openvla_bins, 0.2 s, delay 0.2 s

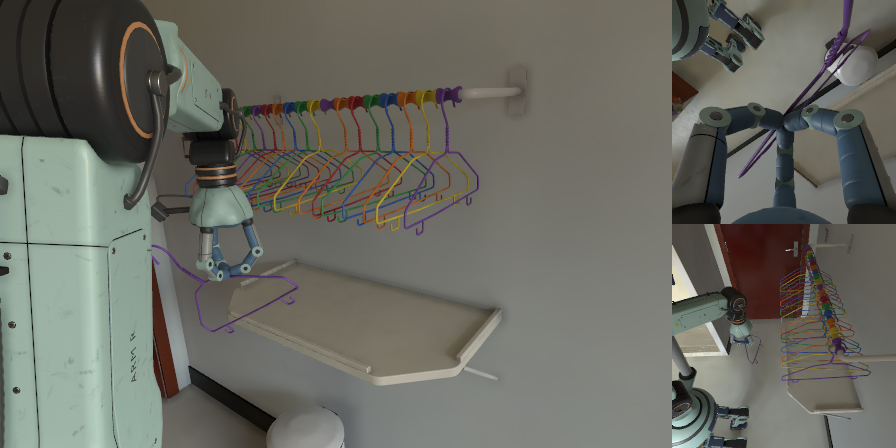R -173 85 656, 4 97 25, 32 -25 91, 0, tips 0 -9 132, 5 5 133, -6 5 133. Base. Camera 490, -7 -96 -27

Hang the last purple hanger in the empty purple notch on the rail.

127 126 131 132 166 146 0 128 128 128 129 129 128 127 129 129 128 128 128
